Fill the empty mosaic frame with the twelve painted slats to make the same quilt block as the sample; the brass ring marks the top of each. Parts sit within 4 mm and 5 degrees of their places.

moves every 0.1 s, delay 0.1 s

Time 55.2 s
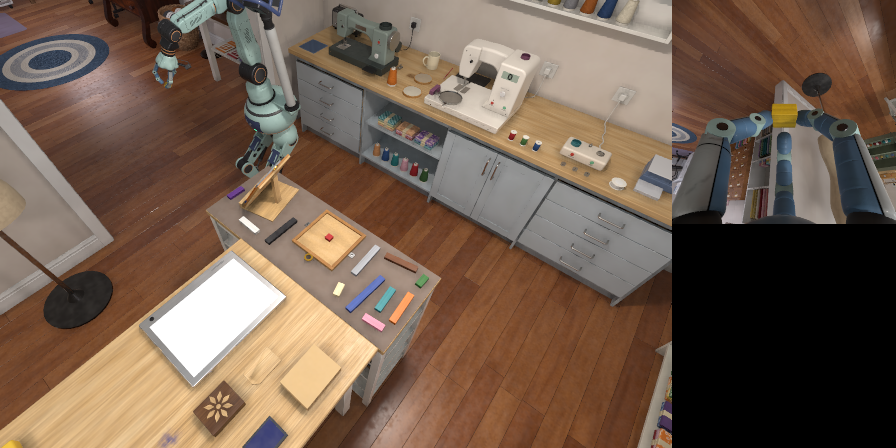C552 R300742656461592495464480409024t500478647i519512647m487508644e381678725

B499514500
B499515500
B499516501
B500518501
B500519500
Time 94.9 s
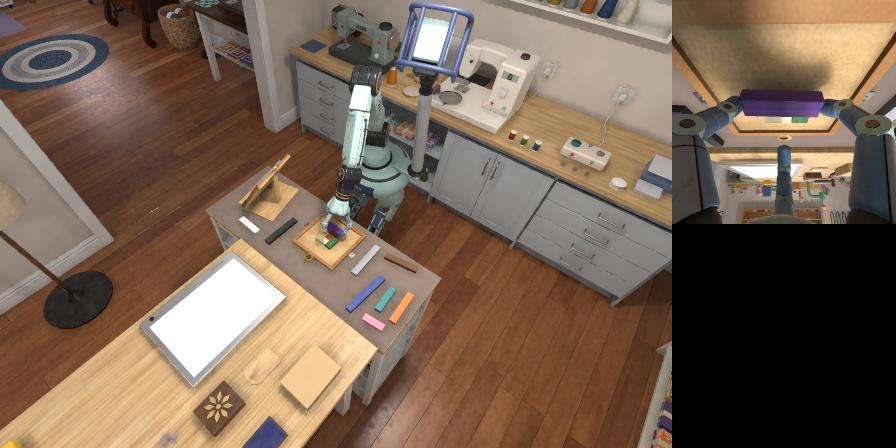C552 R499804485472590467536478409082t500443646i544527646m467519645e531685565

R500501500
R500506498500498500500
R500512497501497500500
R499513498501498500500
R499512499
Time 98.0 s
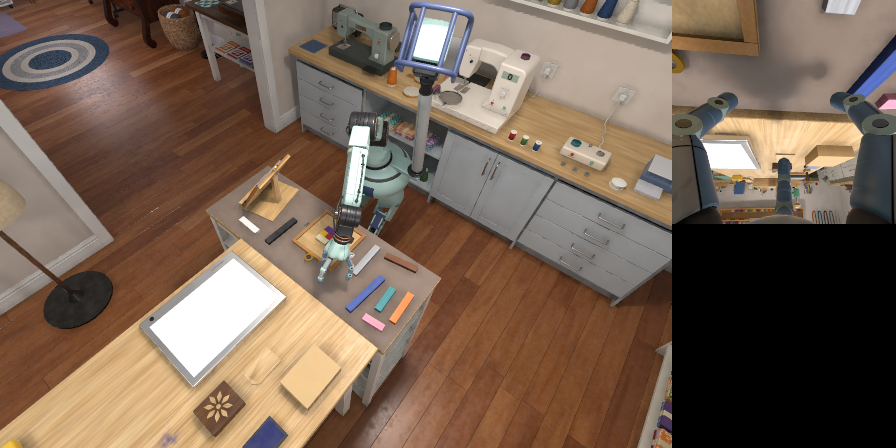C552 R499800425475590464545478413114t500435646i556532646m444533647e528714527

R500501491
hold
hold
hold
B500503500
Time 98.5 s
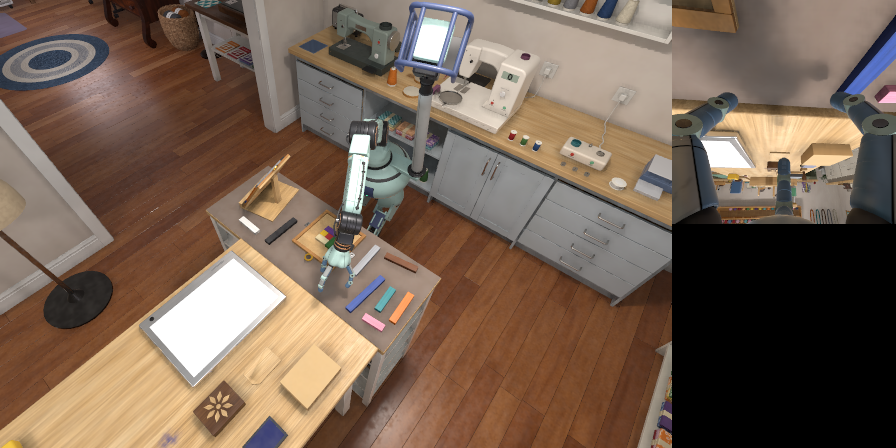C552 R499800422475590464545478414114t500435646i556532646m444533647e528716526

B500508500
B500514500
B500519500
B500523500
B500528500
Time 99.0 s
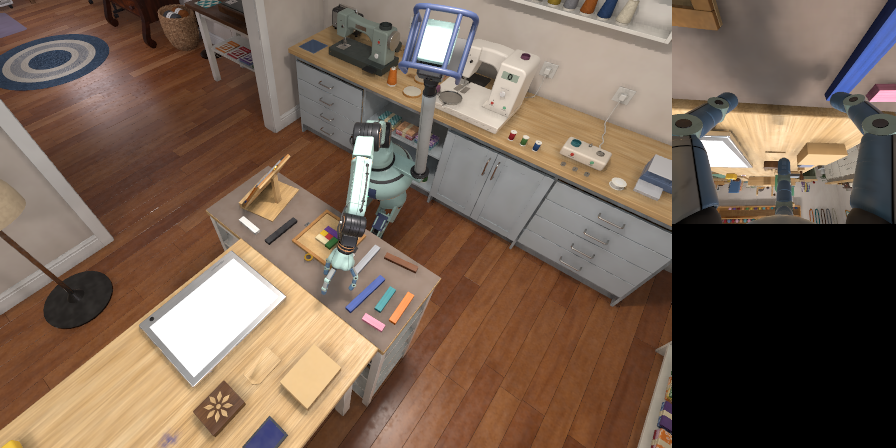C552 R504800417475590463545478414114t500435646i556532646m444533647e535716521

R500500499 B500531499
B500533499
B500534500
B500536500
B500536500
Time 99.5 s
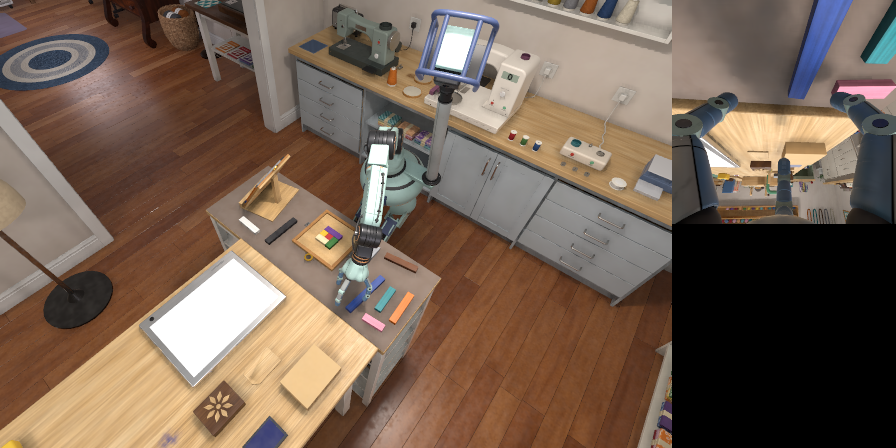C552 R517800406475590464545478414114t500435646i556532646m444533647e548716509

B500535500
B501532500
B501529499
B500526499
B500521500
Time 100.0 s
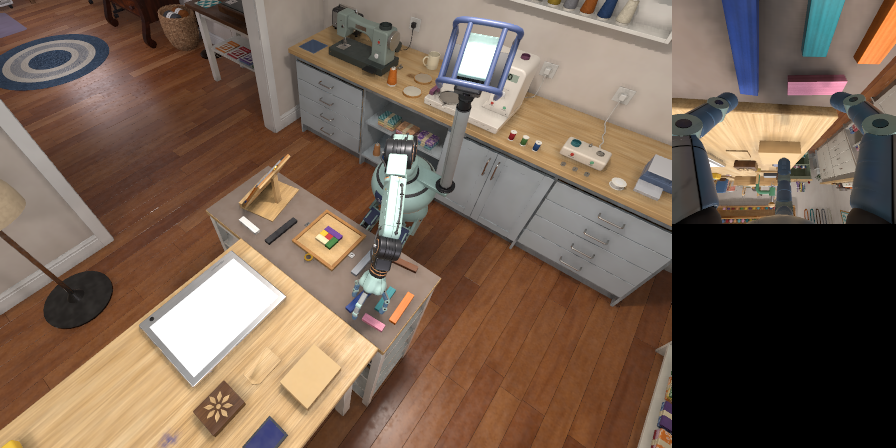C552 R530800394474590464545478414114t500435646i556532646m444533647e561716497

B500517500
B500512500
B500506500
hold
hold
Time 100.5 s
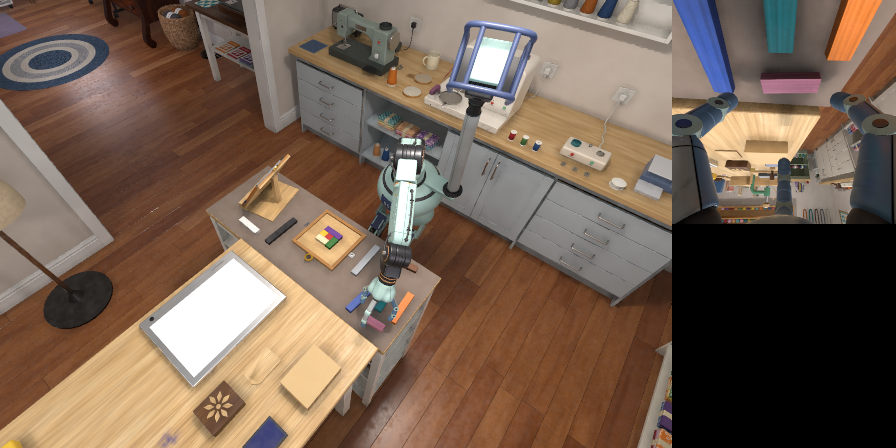C552 R536800389474590464545478414114t500435646i556532646m444533647e565716494

R499501498
R499504494
R499511491500499500500
R498518491
R498521492
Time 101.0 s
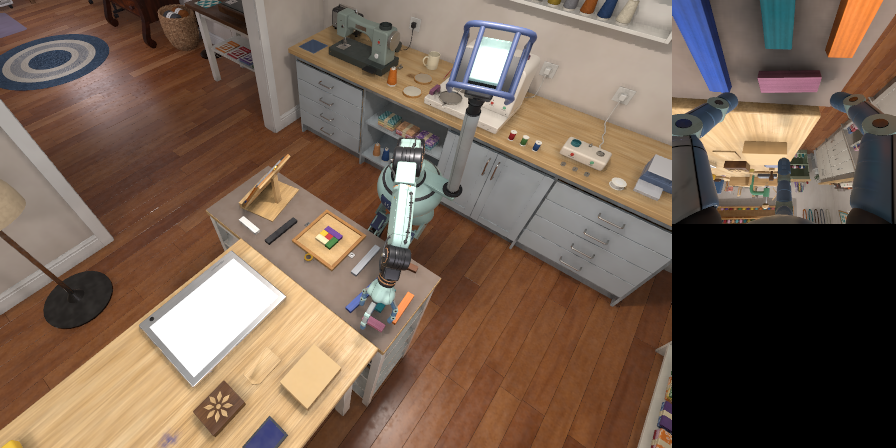C552 R535802387475590464546478414114t500435646i556532646m444533647e565719492

R499522494
R500518497
R500513499
R500507500
R500503500500499500500
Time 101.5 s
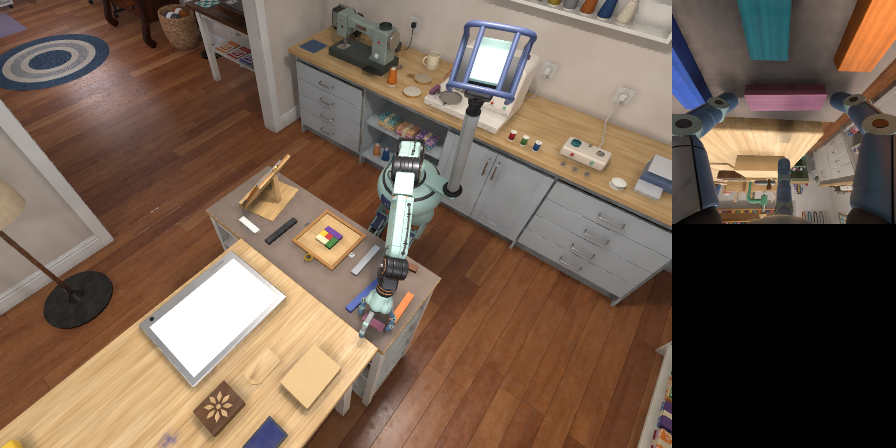C552 R534813385475590463546478414114t500435646i556532646m444533647e564725488

hold
hold
Rt500506500i494497500m505497500
Rt500512500i489494500m510494500
Rt500511500i489494500m510494500
